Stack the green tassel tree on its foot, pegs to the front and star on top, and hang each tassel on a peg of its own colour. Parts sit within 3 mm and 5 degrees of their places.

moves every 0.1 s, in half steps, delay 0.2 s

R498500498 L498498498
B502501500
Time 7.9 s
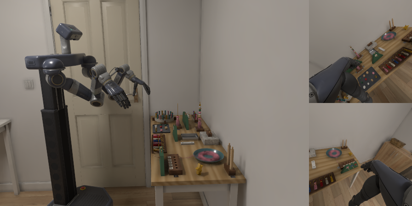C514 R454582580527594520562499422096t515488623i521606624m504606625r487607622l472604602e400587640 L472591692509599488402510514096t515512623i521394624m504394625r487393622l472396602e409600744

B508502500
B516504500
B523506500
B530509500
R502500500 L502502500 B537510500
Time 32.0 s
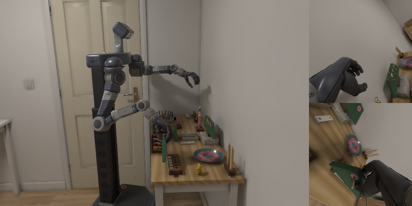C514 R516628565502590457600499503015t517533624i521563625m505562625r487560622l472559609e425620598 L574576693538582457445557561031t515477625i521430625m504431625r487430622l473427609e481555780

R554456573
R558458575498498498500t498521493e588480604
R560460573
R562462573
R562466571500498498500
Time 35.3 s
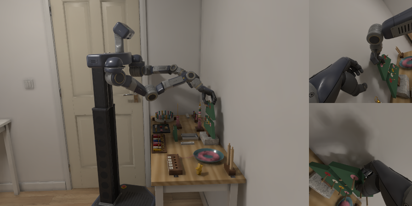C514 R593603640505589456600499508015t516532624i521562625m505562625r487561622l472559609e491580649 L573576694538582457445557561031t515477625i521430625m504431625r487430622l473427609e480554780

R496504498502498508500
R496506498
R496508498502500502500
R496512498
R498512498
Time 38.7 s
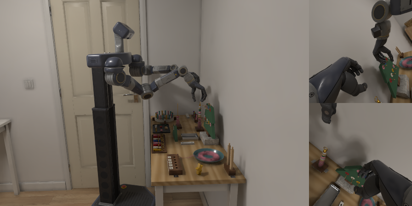C514 R567600649498600507600501508032t515523625i521570626m504571626r487571622l473572609e479583658 L573576694538582457445557561031t515477625i521430625m504431625r487430622l473427609e480554780

R414570486546502503500
R416572484544502503500
R422574484540502503500e434548485
R428578484534502501500e434544481
R438580485524500501500e434540479
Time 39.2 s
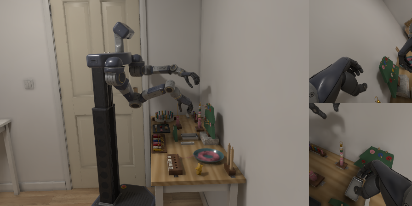C514 R547617647497590544600500506032t515523625i521570626m504571626r487571622l473572609e460598656 L573576694538582457445557561031t515477625i521430625m504431625r487430622l473427609e481554780

R448576489516500502500e442530479
R466558495
R480540498502500500500
R490520500
hold
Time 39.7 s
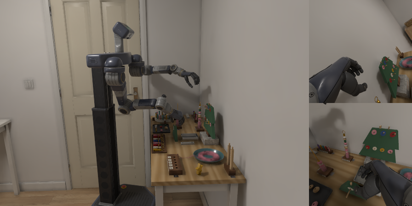C514 R535634646497583556600500506032t515523625i521570626m504571626r487571622l473572609e445606651 L573576694538582457445557561031t515477625i521430625m504431625r487430622l473427609e481555780

hold
hold
R496512502
R496526506
R496540510
R496550510
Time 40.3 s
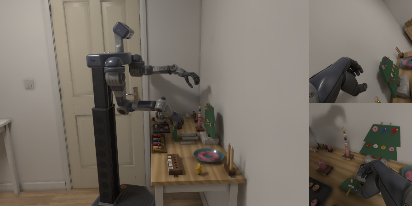C514 R535639647497583556600500506032t515523625i521570626m504571626r487571622l473572609e444606651 L573576694538582457445557561031t515477625i521430625m504431625r487430622l473427609e481555780

R496546510
R496536508502502500500t500505500i500495500m500495500r500495500l500496500
R496524506t500506500l500495500
R496514502500500500500t500506500i500494500m500494500r500495500
R498506500t500505500i500494500m500494500r500494500l500495500
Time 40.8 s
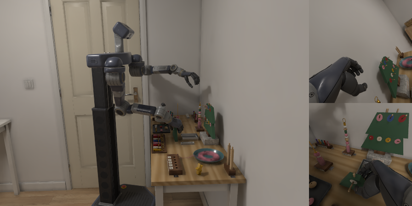C514 R535649650497583556600500505025t515527625i521567626m504567626r487567622l473569609e440607650 L573576694538582457445557561031t515477625i521430625m504431625r487430622l473427609e481555780

Rt500505500i500494500m500494500r500495500l500495500
Rt500503500i500494500m500494500r500494500l500495500
Rt500506498i500498499m500499499r500499500l500494500
Rt501514496i499495498m500498498r501498499
Rt502521493i499492497m500497498r501497499
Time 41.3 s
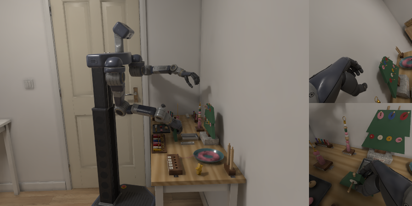C514 R535650650497583556600500505017t515529625i521561626m504561626r487561622l473562609e440607649 L573576694538582457445557561031t515477625i521430625m504431625r487430622l473427609e481555780

Ri499490496m500495498
Rt501519493i500488496m500494498r500497499l500498500
hold
R498488498
R502472498
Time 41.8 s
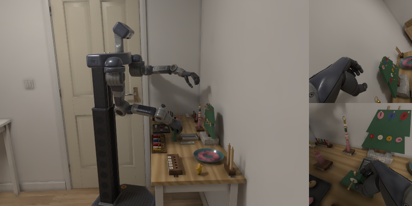C514 R535650650497583556600500505015t516532624i521562626m504562625r487561622l472558609e440607650 L573576694538582457445557561031t515477625i521430625m504431625r487430622l473427609e481555780

R510450496
R518430492e536488513
R528416487e552482517
R536410487e566478515
R542408485500498500500e578472512
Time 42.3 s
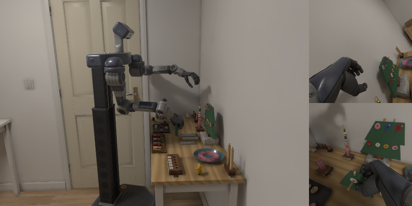C514 R540633648497583556600500505015t516532624i521562626m504562625r487561622l473557609e448605652 L573576694538582457445557561031t515477625i521430625m504431625r487430622l473427609e481555780

R546410483502498498500e584464510
R550412481e586458506
R552414481t499519494e586452500
R554414481e584448494
R556416481502498498500e582444490
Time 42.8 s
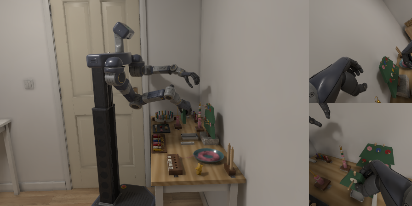C514 R553610644497582556600500506015t516532624i521562626m504562625r487561622l473557609e470594654 L574576694538582457445557561031t515477625i521430625m504431625r487430622l473427609e481554780

R558418479
R560420479
R562424479502500498500
R565428477502498498500
R569434474
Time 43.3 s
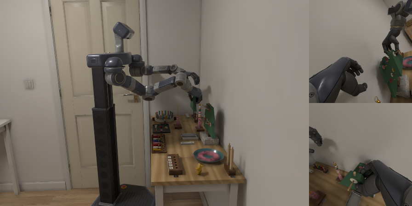C514 R570588639497582557600499507015t515532624i521562626m504562625r487561622l473557609e492579649 L574576694538582457445557561031t515477625i521430625m504431625r487430622l473427609e480555780

R571446474502500498500e553440457
R567470476e543450457
R558494481
R540510487502500498500
R522518492
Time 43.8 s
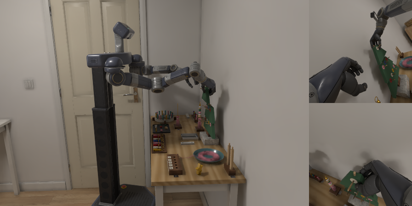C514 R589577632496582558600499509015t515532624i521562626m504562625r487561622l473557609e505565637 L574576694538582457445557561031t515477625i521430625m504431625r487430622l473427609e480554780

R508512496
hold
hold
hold
hold
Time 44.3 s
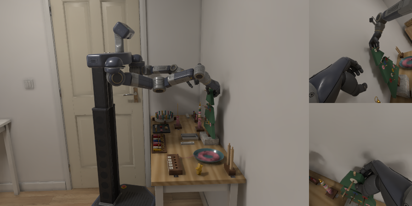C514 R593580631497581558600498509015t515532624i521562626m504562625r487561622l473557609e506565635 L573576694538582457445557561031t515477625i521430625m504431625r487430622l473427609e480555781

R496502498
R496502498498500500500
R498504500
R498506500498500498500
R496508500
R496508498
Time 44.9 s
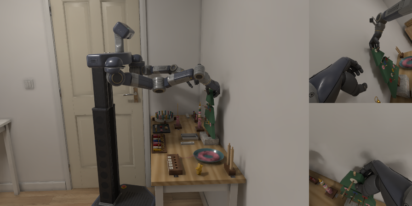C514 R593581632497582557600498509015t515532624i521562626m504562625r487561622l473557609e506566635 L573576694538582457445557561031t515477625i521430625m504431625r487430622l473427609e480555780

R498510498
R498514498
R496512498
R496508498
hold
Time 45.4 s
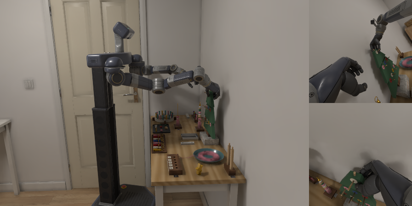C514 R593585632497582557600497509015t515532624i521562626m504562625r487561622l473557609e505568635 L574576694538582457445557561031t515477625i521430625m504431625r487430622l473427609e480555780

hold
R496502498t499514496i499491498m500496499r500498499
Rt499505499i500497500m500499500r500499500
Rt500499500i500501500m500501500r500501500l500501500
R498502498t500498500i500502500m500502500r500502500l500503500
Rt500497500i500503500m500504500r500504500l500504500
Rt500496500i500504500m500504500r500505500l500505500
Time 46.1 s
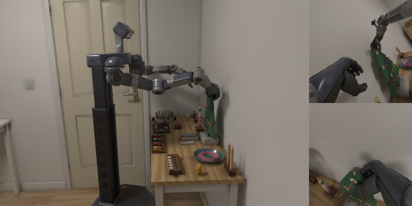C514 R593585632497582557600497509018t516530625i521563626m504563626r487561622l472558609e505568635 L573576694538582457445557561031t515477625i521430625m504431625r487430622l473427609e480555780

Rt500494500i500506500m500506500r500508500l500512500
Ri500505499r500506500l500511500
Rt500498500
hold
hold
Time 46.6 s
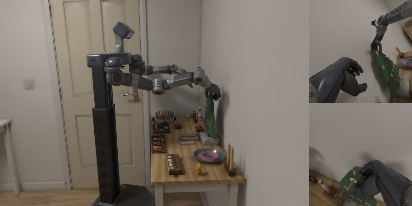C514 R593586632497582557600497509031t515524625i521570626m504569626r487570622l472571609e505568635 L573576694538582457445557561031t515477625i521430625m504431625r487430622l473427609e480555780

hold
R496488496
R496476492
R498462488i500499500
R498454488
R498458490
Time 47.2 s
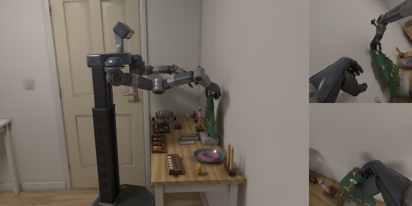C514 R593582631497582557600497509031t515524625i521570625m504570626r487571622l472572609e506566634 L573576694538582457445557561031t515477625i521430625m504431625r487430622l473427609e480555780

R496472492
R496486494
hold
hold
hold
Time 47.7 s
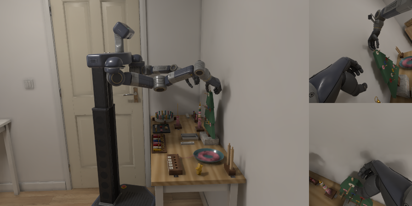C514 R593575629497582557600497509031t515524625i521569625m504570626r487571622l472572609e508563633 L573576694538582457445557561031t515477625i521430625m504431625r487430622l473427609e480555780

Rt500499500i500502501m500499499
Rt500491501i499511502m500492495r501495497l500499500
Rt499479501i496523501m501478477r501478485l503486495
Rt500470499i495530498m502477462r502472467l506470480
Rt500473497i495525496m502485461r502476454l506469462
Ri497514497m501497475r502491461l502482461
Rt500492498m500498490r501498482l502497472
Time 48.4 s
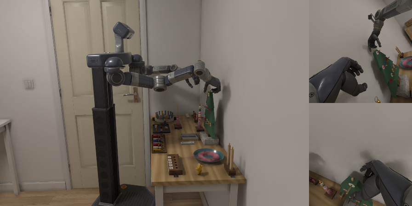C514 R593575629497582557600497509062t515495625i516601625m506545588r489541588l477542589e508563633 L573576694538582457445557561031t515477625i521430625m504431625r487430622l473427609e480555780

Rm500499494r500500496l501501490
Rr500500498l500501496
Rt500502501i500499501r500501496l500500497
R494498490500502500500t500515502i500491502r500501497
R489496476500506500500t500517502i500489502
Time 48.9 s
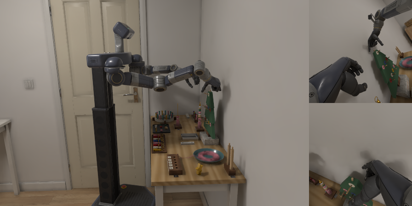C514 R593575629497582557600497509072t515488623i515605624m506544575r490540567l478539561e508563633 L573576694538582457445557561031t515477625i521430625m504431625r487430622l473427609e480555780

R483500454500510500500i500485501e502500496
R474506433500512500500t500509499i500488500
R468518421500514500500t500509500i500489500
R464530415500516502500t500511500i500489500
R464538415500516500500t500512500i500488500
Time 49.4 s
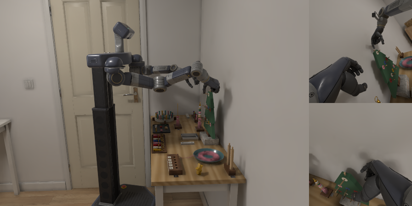C514 R588577615503582557600497499042t515508625i515586625m506543575r490540566l479539559e508565631 L573576694538582457445557561031t515477625i521430625m504431625r487430622l473427609e480555780

R466542417500514500500t500509500i500489500
R466544419500514502500t500509500i500490500e499524476
R464546421500516500500t500503500i500494500e498524478
R464546421500518500500t500503500i500496500e495526476
R466548421500518500500t500502499i500496499e495526474
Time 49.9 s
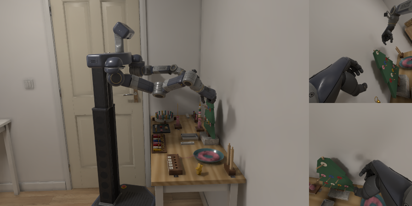C514 R580589592511582556599498484020t515522625i515570626m506543574r490540566l479539559e507573625 L573576694538582457445557561031t515477625i521430625m504431625r487430622l473427609e480555780

R466550421500516500500t501509498i501490498m500500498r500500498l500501499
R466550421500516502500t500503499i500496499m500500499r500500499l500501500
R466550421500518502500t500507499i500494499m500500498r500500498l500501499
R466552423500518500500t499497501i499505501m500500501r500500501l501500501
R466552425500518500500e495518468
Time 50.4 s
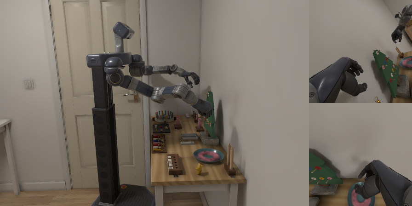C514 R571603570519582554595499467010t515528623i516563624m506543573r490540565l478540559e505581616 L573576694538582457445557561031t515477625i521430625m504431625r487430622l473427609e480555780

R466552425500516500500t500496501e495514466
R468552425500516500500e493516462
R468556425500518500500e491518462
R468556427500518500500
R468556427500516500500
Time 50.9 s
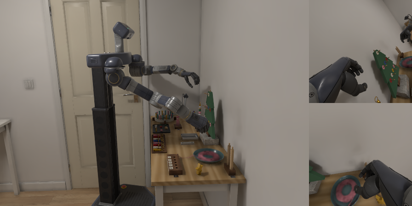C514 R563618549528582550588499452015t515525624i515567625m506543574r490540566l479539560e504586607 L573576694538582457445557561031t515477625i521430625m504431625r487430622l473427609e480555780

R470560429500516500500
R470562431500516500500
R475562437500516500500
R477566447498514500500e487508466
R483556460498512500500
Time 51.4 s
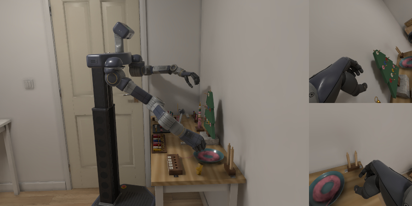C514 R556635530535582546580500439015t515525624i515568625m506543574r490540566l479539560e499591594 L573576694538582457445557561031t515477625i521430625m504431625r487430622l473427609e480555780

R489540474500510500500
R494522488
R496508496
hold
hold
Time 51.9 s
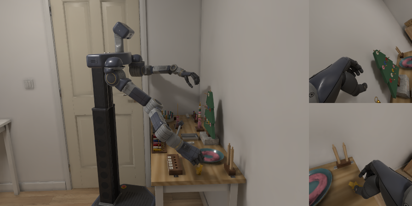C514 R554645523538582543575500434015t515525624i515568625m506543574r490540566l479539560e497592590 L573576694538582457445557561031t515477625i521430625m504431625r487430622l473427609e480555780

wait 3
R500498502
hold
hold
R498500500
R498510504
R500522506
